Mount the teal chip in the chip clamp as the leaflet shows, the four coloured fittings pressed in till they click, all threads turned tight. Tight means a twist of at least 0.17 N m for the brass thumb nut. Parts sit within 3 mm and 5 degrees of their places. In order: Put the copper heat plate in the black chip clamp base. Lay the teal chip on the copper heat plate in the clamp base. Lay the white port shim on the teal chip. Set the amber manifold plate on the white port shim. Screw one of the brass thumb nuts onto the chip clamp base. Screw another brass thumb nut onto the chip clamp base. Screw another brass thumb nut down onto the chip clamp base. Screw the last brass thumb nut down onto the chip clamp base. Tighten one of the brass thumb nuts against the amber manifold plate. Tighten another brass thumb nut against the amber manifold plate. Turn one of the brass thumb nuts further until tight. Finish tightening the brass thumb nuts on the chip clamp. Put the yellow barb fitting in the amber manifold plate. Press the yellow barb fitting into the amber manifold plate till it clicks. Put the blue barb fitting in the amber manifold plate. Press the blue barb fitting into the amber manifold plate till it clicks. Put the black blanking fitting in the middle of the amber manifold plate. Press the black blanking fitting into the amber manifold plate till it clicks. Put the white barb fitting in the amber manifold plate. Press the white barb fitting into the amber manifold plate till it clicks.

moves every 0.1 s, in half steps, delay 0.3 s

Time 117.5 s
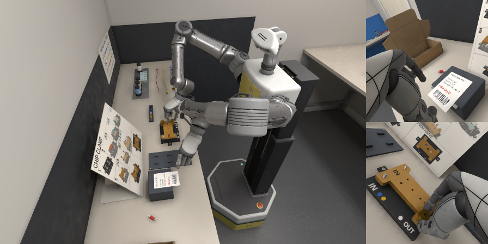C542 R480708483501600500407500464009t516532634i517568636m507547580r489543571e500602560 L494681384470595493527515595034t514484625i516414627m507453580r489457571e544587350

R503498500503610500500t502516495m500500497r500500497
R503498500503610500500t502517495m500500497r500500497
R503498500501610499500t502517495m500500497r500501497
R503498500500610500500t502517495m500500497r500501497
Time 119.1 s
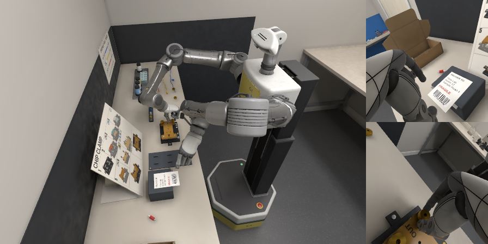C542 R480708483500600500590500543008t516534634i517567635m507549568r489547560e488627540 L494681384470595493527515595034t514484625i516414627m507453580r489457571e544587350

R503498503496610501500t501516495
R503498503497610500500t501516495
R503498503499608501500t501516495
R503498503499608501500t501516495
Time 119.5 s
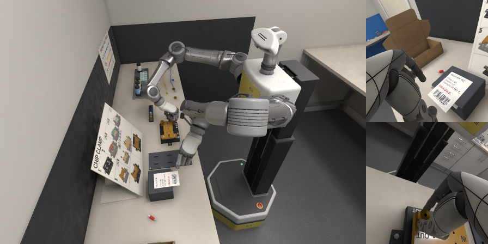C542 R480708483500600501594500467008t516534634i517567635m507549568r489547560e492630557 L494681384470595493527515595034t514484625i516414627m507453580r489457571e544587350

R503498503497608503500t501516495
R503498503498610504500t501516495e534426531
R504498502500606503500t501516495
R504498499499592501500t501515495
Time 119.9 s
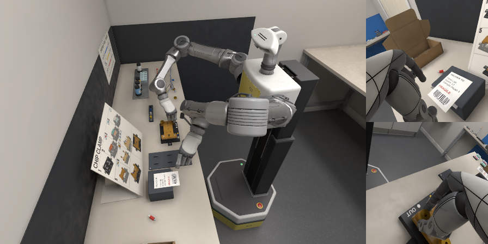C542 R480708483501600501553501415008t516534634i517567635m507549568r489547560e501627575 L494681384470595493527515595034t514484625i516414627m507453580r489457571e544587350

R506498497499572501500t501515495
R504496502500542503500t501516495
Rt501517495
Rt501517495i503484495
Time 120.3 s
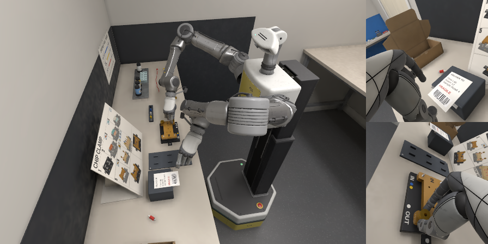C542 R480708483501600500471501404008t516534634i517567635m507549568r489547560e505606573 L494681384470595493527515595034t514484625i516414627m507453580r489457571e544587350

Rt501517495
Rt501517495
Rt501515495
Rt501508498i501491497
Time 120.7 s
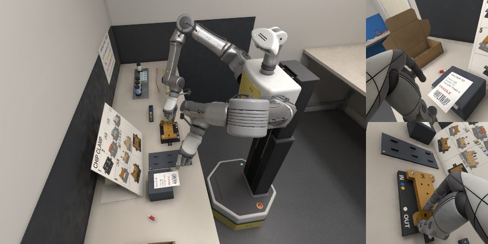C542 R480708483500600500454500411008t516533634i517566635m507549568r489547560e505592559 L494681383470595493527515595034t514484625i516414627m507453580r489457571e544587350

Rt500499500i500499500
R504498499500494500500i500501500
R504498499500486500500
R503500500500478500500t500500499i500501500e499566564
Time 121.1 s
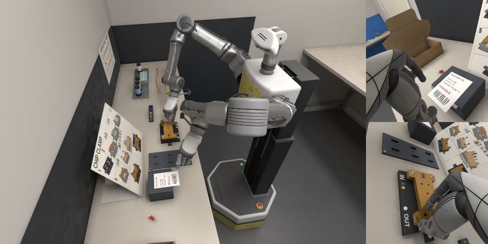C542 R480708483500600500454500411008t516534634i517567636m507549568r489547560e505592559 L494681384470595493527515595034t514484625i516414627m507453580r489457571e544587350

R503500503500470500500t500499500
R501500501500452500500t500496500i500504500
R501498501500428500500
R500498503499408499500t500498500i500504500m500499502r500499502e489622535
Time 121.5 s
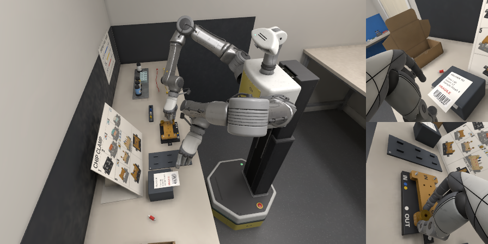C542 R480708483500600500460500408011t516532634i517569636m507549568r489547560e505598566 L494681384470595493527515595034t514484625i516414627m507453580r489457571e544587350

R501498501497396500500t500499500m500498507r500497506
R503500497497388500500i499501500m500498508r500497507
R504500496499384499500m500499508r500498507
R503498494501384499500m500500506r500499505
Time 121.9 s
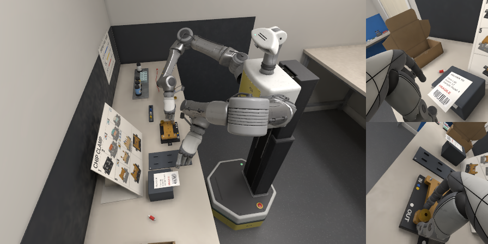C542 R480708484500600501509501400016t515528634i517573636m507549568r489547560e504621579 L494681384470595493527515595034t514484625i516414627m507453580r489457571e544587350

R502498496503384500500m500500502
R503498497503384500500m499501502r500500502
R503500497503384500500t500499501e463492390
R503498497504384502500e471472390
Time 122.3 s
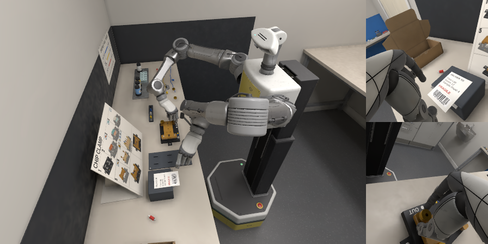C542 R480708484500600499572499430016t515528634i516574636m507546577r489544568e496631567 L494681384470595493527515595034t514484625i516414627m507453580r489457571e544587350

R503498497503384503500m500500501
R501498499503384503500
R503500500503384503500
R501500501503384503500e497462432
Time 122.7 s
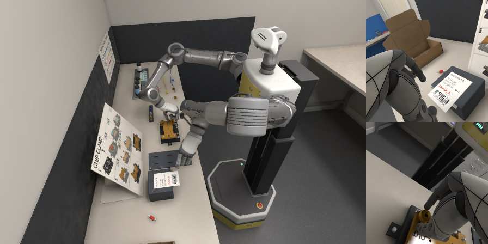C542 R480708483501600498599500515017t515527634i516574636m506547579r489543571e489630547 L494681384470595493527515595034t514484625i516414627m507453580r489457571e544587350

R501498501503384503500
R501496501503384503500
R503498500503384503500
R501498501503384503500
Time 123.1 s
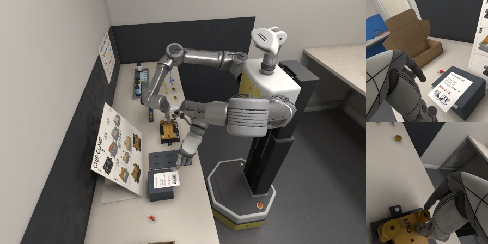C542 R480708483501600498556501583017t515527635i516574636m507547580r489543571e488624534 L494681384470595493527515595034t514484625i516414627m507453580r489457571e544587350

R501498501500384503500
R501498501500384503500
R501498501499384501500
R501498501500384500500
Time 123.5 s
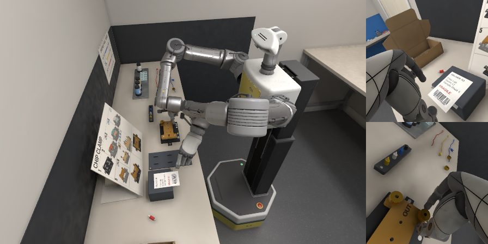C542 R480708483501600500477500597017t515527635i516574636m507547580r489543571e489615530 L494681383470595493527515595034t514484625i516414627m507453580r489457571e544587350

R501498501500386500500
R503498503499386501500
R503498503499384501500
R503498503499388501500e541476591
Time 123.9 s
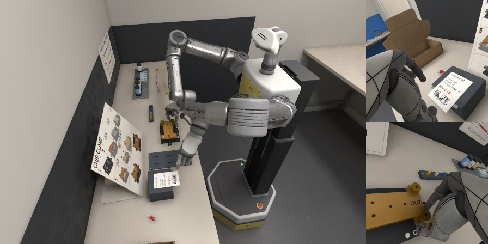C542 R480708483501600500413500549017t515527635i516574636m507547580r489543571e492607539 L494681384470595493527515595034t514484625i516414627m507453580r489457571e544587350

R503498503497404500500
R503496503497428500500
R501496501497460500500
hold
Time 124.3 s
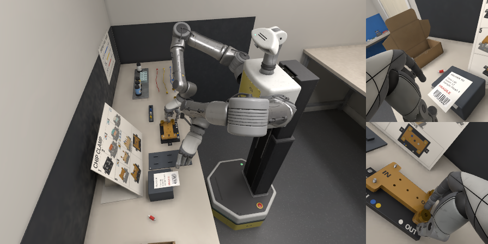C542 R480708483500600501405500470017t515527635i516574636m507547580r489543571e499602557 L494681384470595493527515595034t514484625i516414627m507453580r489457571e544587350

hold
hold
Rt501503500i500496500
R503500500500504500500t501506500i500493500
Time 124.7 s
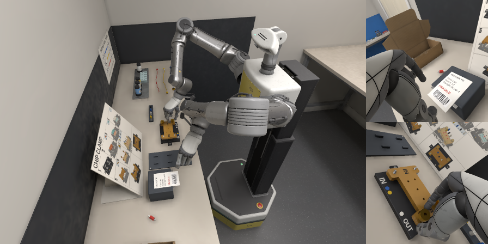C542 R480708483499600500420500440017t515527635i516574636m507547580r489543571e503599563 L494681384470595493527515595034t514484625i516414627m507453580r489457571e544587350

R503500500500506500500t501506500
R501498499500510500500t501505500i500494500
R503498500500520500500t500503499i500494499
R503500500500536500500t501510497i502489496m500500498r500500498
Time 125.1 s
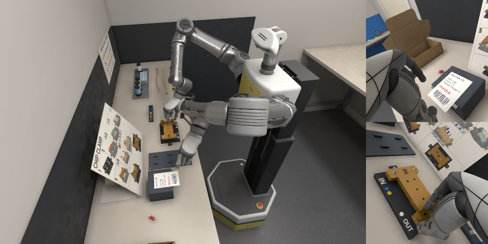C542 R480708483500600500420500441013t515530635i516571636m507547580r489543571e503599563 L494681384470595493527515595034t514484625i516414627m507453580r489457571e544587350

R503500500500558500500t501516495i503484494m500500496r500500497e476518462
R503500500500578500500t501516495i503483494r500500497
R503498500500594500500t501516495m500500497r500500497
R503498500501604499500t501516495m500500497r500500497e464526411
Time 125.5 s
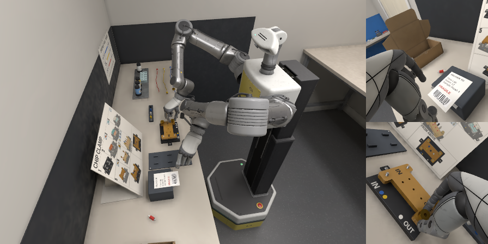C542 R480708483500600500409500458008t516533634i517567636m507547579r489543570e501601562 L494681384470595493527515595034t514484625i516414627m507453580r489457571e544587350

R503498500503608500500t501516495m500500497r500500497
R501498499503610500500t501516495m500500497r500501497
R501498499501612501500t501516495m500500497r500501497
R503498500501610501500t501516495m500500497r500501497e481540441
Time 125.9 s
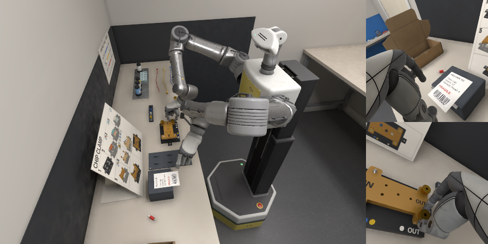C542 R480708483501600499403501524007t516534634i517567635m507547575r489544566e495606549 L494681384470595493527515595034t514484625i516414627m507453580r489457571e544587350

R503498500501610499500t501516495m500500497r500501497
R501498499501610499500t502516495m500500497
R500498500500610500500t502516495m500501498r500501499
R501498501500610500500t501516495m500501498r500501499e495528491
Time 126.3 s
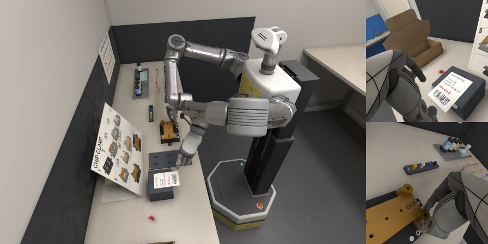C542 R480708483500600500448500585007t516534634i517567635m507547571r489545562e490613534 L494681384470595493527515595034t514484625i516414627m507453580r489457571e543587350

R501498501500610500500t501516495m500501499e497516497
R501498501500610500500t502516495
R500498503499610501500t502516495
R500498503497610500500t502516495e501532548
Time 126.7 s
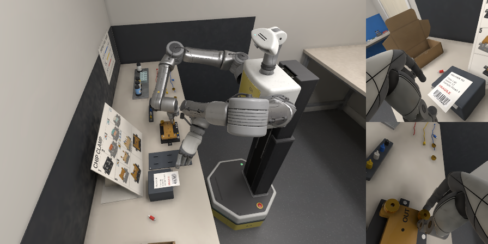C542 R480708483500600500514500599008t516533634i517566635m507548568r489546560e488621531 L494681384470595493527515595034t514484625i516414627m507453580r489457571e544587350

R500498503497610500500t502516495
R500498503499612499500t502516495
R500496503500612500500t502516495
R501498504499610501500t502516495
